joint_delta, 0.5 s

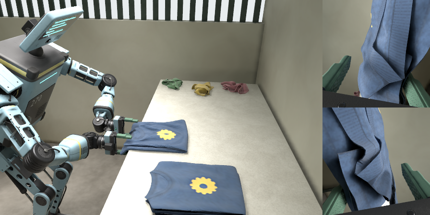R joints 74 27 -88 98 -44 -76 11, 590 -94 803, 100 -1 -3, 3 0 100, 80. L joints 92 22 -113 99 -33 -87 26, 585 80 803, 100 -2 -3, -3 0 -100, 80. Torso joints 381. Base. Camera 897 -1237 1540, -12 90 -41, 99 13 0

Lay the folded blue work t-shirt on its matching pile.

R492508500533495481484500 L498508501536495476483500 B500500500
